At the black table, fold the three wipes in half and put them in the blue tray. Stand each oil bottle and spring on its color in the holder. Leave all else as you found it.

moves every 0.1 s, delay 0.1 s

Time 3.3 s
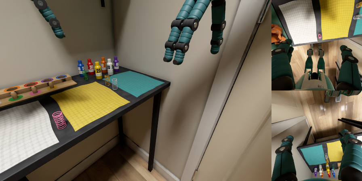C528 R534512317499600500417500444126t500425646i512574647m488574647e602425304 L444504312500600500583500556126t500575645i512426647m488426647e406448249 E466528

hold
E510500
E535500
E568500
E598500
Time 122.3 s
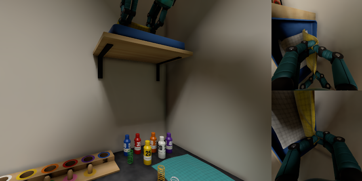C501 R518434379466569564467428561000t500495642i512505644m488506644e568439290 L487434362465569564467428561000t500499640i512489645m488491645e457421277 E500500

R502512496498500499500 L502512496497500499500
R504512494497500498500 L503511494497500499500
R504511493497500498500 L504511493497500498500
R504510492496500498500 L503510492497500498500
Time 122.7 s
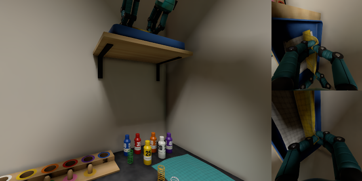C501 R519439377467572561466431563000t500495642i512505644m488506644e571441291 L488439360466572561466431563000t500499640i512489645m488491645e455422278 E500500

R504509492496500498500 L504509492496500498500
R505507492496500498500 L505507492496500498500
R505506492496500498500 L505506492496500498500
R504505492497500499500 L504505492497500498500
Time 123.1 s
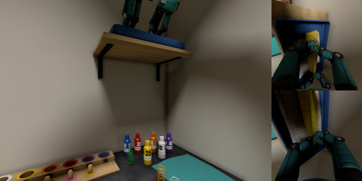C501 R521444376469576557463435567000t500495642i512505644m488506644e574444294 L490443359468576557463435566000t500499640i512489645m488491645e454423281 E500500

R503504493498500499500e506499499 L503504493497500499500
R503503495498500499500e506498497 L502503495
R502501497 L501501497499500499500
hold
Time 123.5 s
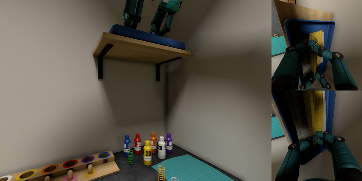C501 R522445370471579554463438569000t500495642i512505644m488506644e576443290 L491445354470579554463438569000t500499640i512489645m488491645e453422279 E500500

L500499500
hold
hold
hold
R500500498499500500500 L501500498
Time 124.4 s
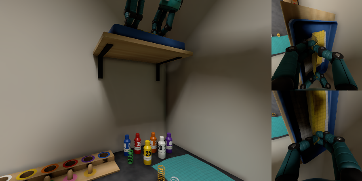C501 R523445368471580552462441571000t500495642i512505644m488506644e576442290 L492445352472580552462440571000t500499640i512489645m488491645e453422279 E500500

R504500493497500498500 L503500493497500499500
R503499494 L503500494498500499500
R502499496498500499500 L503499496499500499500
R502500498 L502499498499500499500
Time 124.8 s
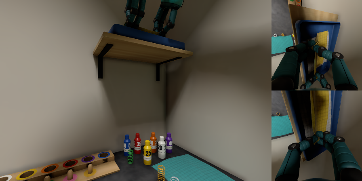C501 R525444366473582550460443572000t500495642i512505644m488506644e577441289 L494445349473583549461444573000t500499640i512489645m488491645e454422278 E500500

hold
L500501500
Lt500482488
hold
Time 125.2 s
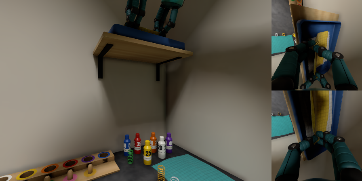C501 R525444365473583549460444573000t500495642i512505644m488506644e577441289 L494445349473583549460444573000t500499640i512489645m488491645e454422278 E500500

Rt500522486 Lt500483489m500519491
Rt500514492i500490495m500489494 Lt500492494i500513494m500512494
Rt500496500i500505500m500505500 L500499500t500510503i500499500m500498500
Rt500483503i500516502m500516502 Lt500524506i500490502m500488502
Rt500480503i500518502m500518502 Lt500526506i500487502m500485502
Rt500483503i500515502
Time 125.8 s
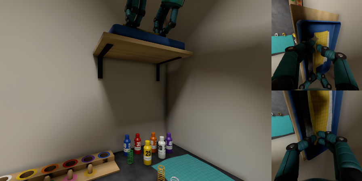C501 R525444365473583549460444573002t500491643i512510645m488510645e577441289 L494444349473583549460444573002t500507642i512487645m488488645e454422278 E500500

Rt500493501i500507501m500506501 Lt500508501i500495501m500494501
Ri500502500 Lt500501500
R500499500
hold
R500498500 L500499500
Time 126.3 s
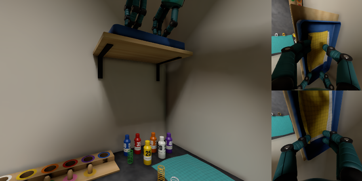C501 R525444365473583549460444573031t500475645i512523646m488523647e577441289 L494444349473583549460444573031t500524646i512477647m488476647e454422278 E500500

R500498500 L500498500
R500498499 L500497499
R500497499 L500497499
R501496498501500500500 L501496498501500500500
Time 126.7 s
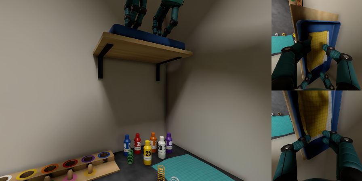C501 R525444365473583549460444573031t500475645i512523646m488523647e576441289 L494444349473583549460444573030t500524645i512477647m488476647e454422278 E500500

R501495497 L501495497
R502495497501500501500 L502494497501500501500
R502494497501500501500 L502494497502500501500
R502494497502500501500 L502494497502500501500
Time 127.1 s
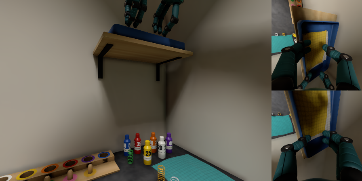C501 R525442364473583550460443572031t500475645i512523646m488523647e577440289 L494442348473583550461444573030t500524645i512477647m488476647e455421277 E500500

R502493496503500501500 L501494497502500501500
R502493496503500502500 L502493496503500502500
R502493496503500502500 L502492496503500502500
R502493496502500502500 L503492496503500501500
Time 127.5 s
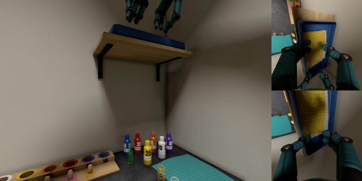C501 R526439363471580553462440570031t500475645i512523646m488523647e580440288 L495439346471580553462440570030t500524645i512477647m488476647e455419276 E500500

R502493496502500501500 L502493496503500501500
R502492496503500501500 L501493496503500501500
R502492496503500501500 L502492496502500501500
R502493497502500501500 L502493497502500501500
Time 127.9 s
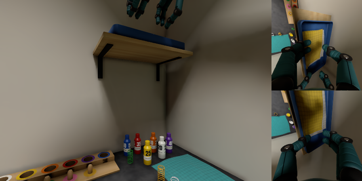C501 R527435361470577556463436568031t500475645i512523646m488523647e583440287 L496435344470577556463436567030t500524645i512477647m488476647e456417274 E500500

R501496498 L501496498501500501500
L500499500
hold
hold
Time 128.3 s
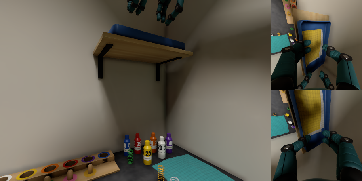C501 R527433360469576558464435566031t500475645i512523646m488523647e584440287 L497433344469576558464435566030t500524645i512477647m488476647e456416273 E500500

B499500499
B493502489
B483506473
B475509459
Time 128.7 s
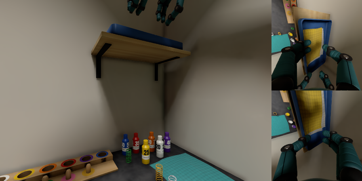C500 R529434361470576558465435567031t500475645i512523646m488523647e584440287 L498434344470576558465435567030t500524645i512477647m488476647e456417274 E500500

B474509458
B480507469
B491503486
hold
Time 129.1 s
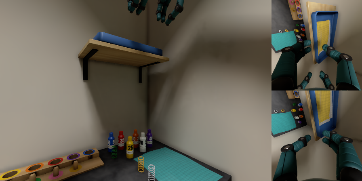C500 R527433359470575558465434566031t500475645i512523646m488523647e582440287 L496433343470575558465434567030t500524645i512477647m488476647e455417275 E500500

hold
hold
hold
hold
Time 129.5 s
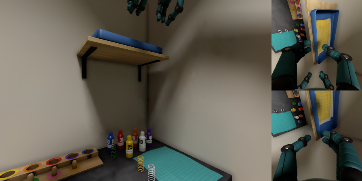C501 R526433360470576558464435567031t500475645i512523646m488523647e582440286 L496433344469576558464435567030t500524645i512477647m488476647e455417273 E500500

hold
hold
hold
hold
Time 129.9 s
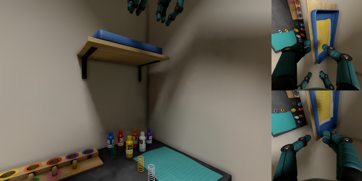C501 R526434361470576558464435567031t500475645i512523646m488523647e582440286 L496434344469576558464435567030t500524645i512477647m488476647e455417274 E500500

R502503498499500499500t500497500i500504500m500504500 L502503498499500499500t500505500i500495500m500496500
R505506498497500498500 L505506496497500498500t500506500i500494500m500495500
R507509497496500497500t500497500 L506509495496500497500
R508510496496499496500 L507511494496500496500
